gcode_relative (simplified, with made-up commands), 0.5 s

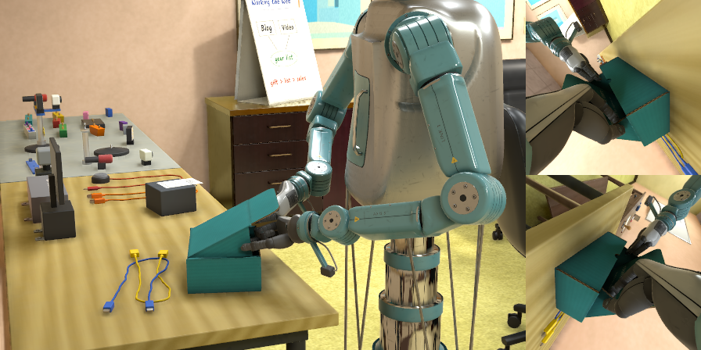R 378 -72 881, 96 1 -28, 0 100 2, 0, tips 15 37 123, 17 52 123, 7 45 63. L 377 119 880, 96 0 -28, 0 100 -2, 0, tips 16 -34 124, 18 -48 123, 6 -45 63. Base. Camera 410 1787 1416, -4 -97 -23, -100 5 -2

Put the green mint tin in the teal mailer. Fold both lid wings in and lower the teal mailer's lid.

T1 G91 G1 X-8.2 Y-0.4 Z2.1 A0.0 B0.0 C0.0 S2.6
T1 M100 (thumb) 0.2 -9.5 0.6
T1 M100 (index) 0.0 7.0 0.9
T2 G91 G1 X-8.1 Y0.2 Z2.5 A0.0 B0.0 C0.0 S3.7
T2 M100 (thumb) -0.4 9.2 1.3
T2 M100 (index) -1.1 -7.5 1.1
